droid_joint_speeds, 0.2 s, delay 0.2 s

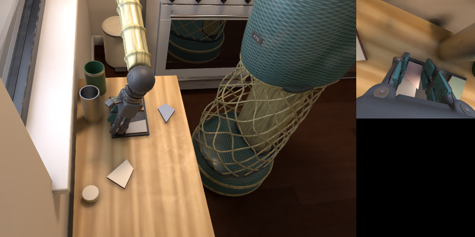R joints 97 21 70 99 71 72 96, 793 44 50, 36 -7 -93, -21 -98 -1, 40. Torso joints 674. Camera 976 651 925, -36 -49 -79, -88 45 12

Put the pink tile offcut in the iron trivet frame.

[-0.02, 0.00, -0.02, -0.01, -0.02, -0.02, 0.01, 0.73, 0.000]
